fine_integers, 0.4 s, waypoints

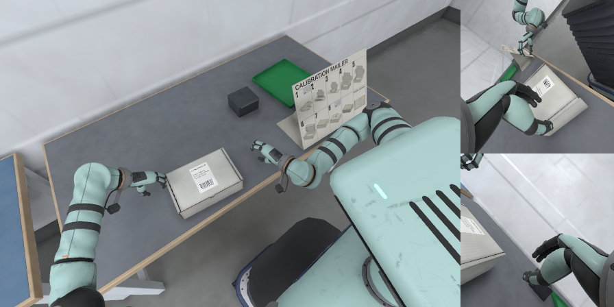R 439 -151 162, 64 6 -77, 76 6 64, 30, tips 13 18 105, 17 60 106, 4 61 106. L 533 208 190, 0 0 -100, 8 100 0, 39, tips 13 -13 104, 18 -65 105, 3 -65 105. Base. Camera 136 166 842, 45 -30 -84, -61 -79 -5
43899,-15065,16232,17490,19042,6945,2973,1299,1828,10464,1729,6043,10567,379,6079,10572,53261,20828,19030,1292,31387,-32,3898,1279,-1345,10447,1799,-6524,10545,328,-6481,10541,0,0,0

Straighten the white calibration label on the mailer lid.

done
